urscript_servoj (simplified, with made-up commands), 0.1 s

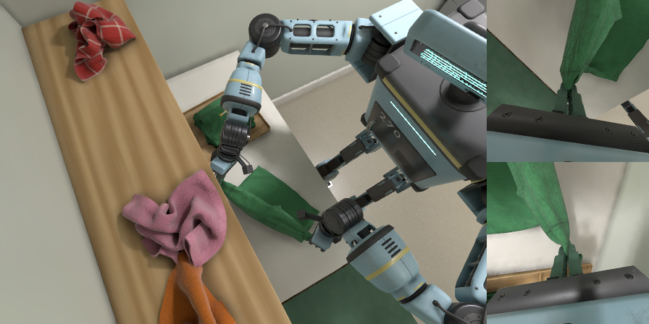R joints 110 40 -103 90 -104 48 -64, 627 -185 160, 43 25 -87, 75 43 50, 6. L joints 113 31 -103 115 -107 83 26, 448 124 159, 20 11 -97, -85 -48 -23, 5. Torso joints 451. Base. Camera 679 77 1044, -17 -30 -94, -88 47 0
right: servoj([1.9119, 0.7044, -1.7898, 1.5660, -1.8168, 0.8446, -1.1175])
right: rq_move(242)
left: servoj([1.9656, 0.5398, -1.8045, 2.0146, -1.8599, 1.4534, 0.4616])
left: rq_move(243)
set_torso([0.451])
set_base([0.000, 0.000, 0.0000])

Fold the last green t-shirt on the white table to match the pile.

right: servoj([1.8502, 0.6378, -1.7876, 1.4537, -1.8445, 0.7578, -1.1366])
right: rq_move(248)
left: servoj([1.9437, 0.5416, -1.8615, 1.9514, -1.9355, 1.3951, 0.4278])
left: rq_move(247)
